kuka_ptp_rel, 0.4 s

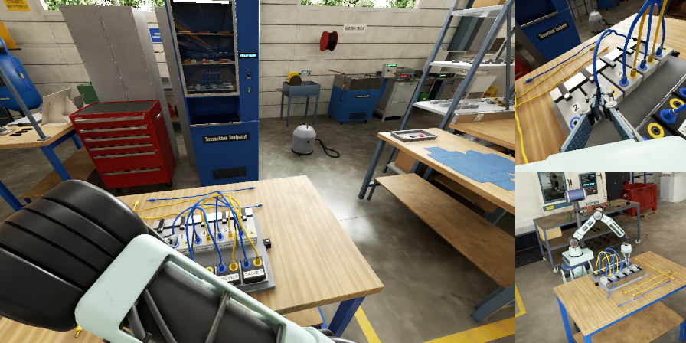R joints -68 44 -12 97 -57 59 128, 488 321 113, 68 -44 -58, -51 -86 5, 5. Torso joints 365. Base. Head -12 33. Camera 6 117 671, 82 -17 -55, -20 -98 0

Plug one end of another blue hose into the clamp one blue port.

PTP_REL {A1 -0.02, A2 0.36, A3 0.01, A4 -0.18, A5 0.01, A6 -0.08, A7 0.15}
GRIP(0.0)
